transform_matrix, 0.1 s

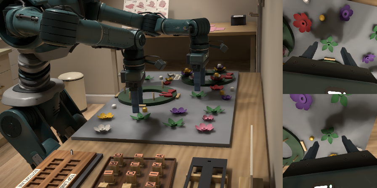R 381 -167 61, 0 0 -100, 11 -99 0, 76. L 553 73 59, -1 0 -100, -10 -100 0, 76. Base. Camera 702 -1291 453, -25 92 -29, 97 24 -7
right matrix: 0.994 0.110 0.000 0.381 0.110 -0.994 -0.002 -0.167 0.000 0.002 -1.000 0.061; gripper: 0.076
left matrix: 0.995 -0.099 -0.015 0.553 -0.099 -0.995 -0.001 0.073 -0.015 0.003 -1.000 0.059; gripper: 0.076
base: 0.000 0.000 0.000

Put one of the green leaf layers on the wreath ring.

right matrix: 0.994 0.110 0.000 0.380 0.110 -0.994 -0.002 -0.167 0.000 0.002 -1.000 0.051
left matrix: 0.995 -0.100 -0.015 0.553 -0.100 -0.995 -0.002 0.073 -0.014 0.003 -1.000 0.059
